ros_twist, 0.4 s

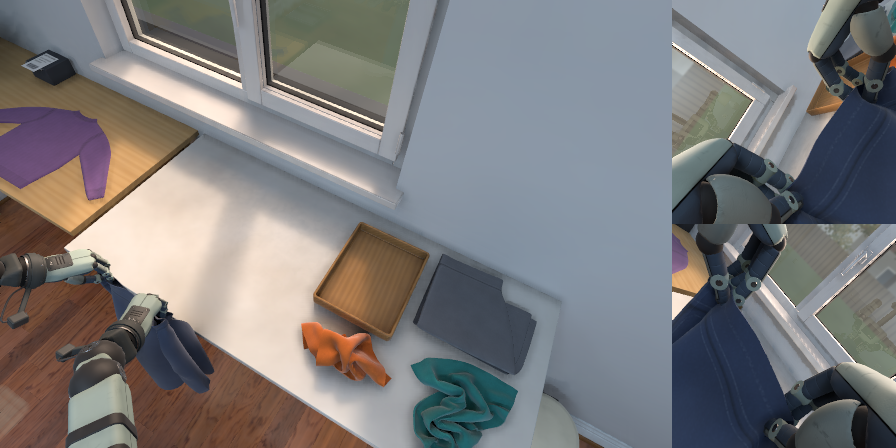R 574 -67 249, 22 19 -96, 90 34 27, 0, tips 15 43 100, 19 50 106, 7 47 105, -11 42 102. L 575 58 275, 26 -8 -96, -87 41 -27, 0, tips 16 -45 100, 19 -50 107, 3 -39 102, -11 -39 102. Base. Camera 457 -521 1028, 54 25 -80, 50 -86 7

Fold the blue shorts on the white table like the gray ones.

right_twist: {linear: {x: 0.000, y: -0.001, z: -0.137}, angular: {x: -0.01, y: 0.08, z: -0.01}}
right_gripper: {position: 0.000}
right_thumb: {thumb_x: 0.000, thumb_y: 0.000, thumb_z: 0.000}
right_index: {index_x: 0.000, index_y: 0.000, index_z: 0.000}
right_middle: {middle_x: 0.000, middle_y: 0.000, middle_z: 0.000}
right_ring: {ring_x: 0.000, ring_y: 0.000, ring_z: 0.000}
left_twist: {linear: {x: 0.006, y: 0.000, z: -0.143}, angular: {x: 0.00, y: 0.07, z: 0.00}}
left_gripper: {position: 0.000}
left_thumb: {thumb_x: 0.000, thumb_y: 0.000, thumb_z: 0.000}
left_index: {index_x: 0.000, index_y: 0.000, index_z: 0.000}
left_middle: {middle_x: 0.000, middle_y: 0.000, middle_z: 0.000}
left_ring: {ring_x: 0.000, ring_y: 0.000, ring_z: 0.000}
cmd_vel: {linear: {x: 0.000, y: 0.000}, angular: {z: 0.000}}
